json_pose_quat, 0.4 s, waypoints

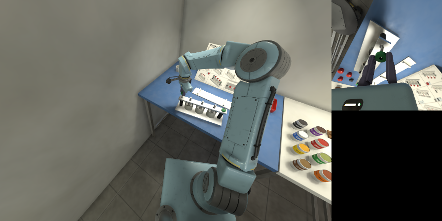R 566 159 147, 1 1 -100, 90 44 1, 25. Camera 15 194 637, 61 8 -79, 13 -99 0
{"arm": {"position": [0.566, 0.159, 0.147], "rotation": [0.000, -0.528, -0.849, -0.008], "gripper": 0.025}}

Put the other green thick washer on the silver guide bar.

{"arm": {"position": [0.565, 0.159, 0.144], "rotation": [0.000, -0.528, -0.849, -0.009], "gripper": 0.000}}
